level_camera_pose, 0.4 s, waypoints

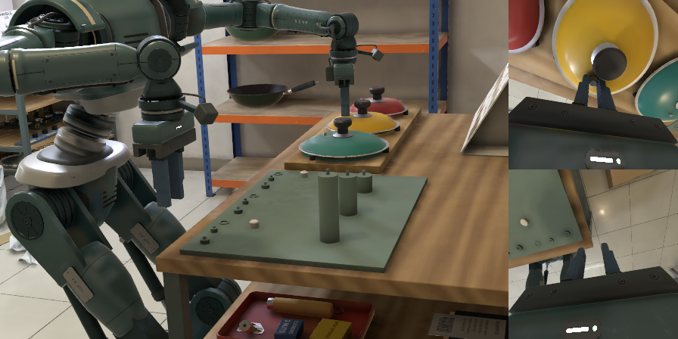R -148 350 1103, 0 100 -1, -39 -1 -92, 30. L 205 393 1859, 1 100 -1, -11 0 -99, 15. Base. Camera 461, -2 28 96, 100 6 0
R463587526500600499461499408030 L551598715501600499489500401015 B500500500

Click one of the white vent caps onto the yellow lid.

L551599715501600499489500401026
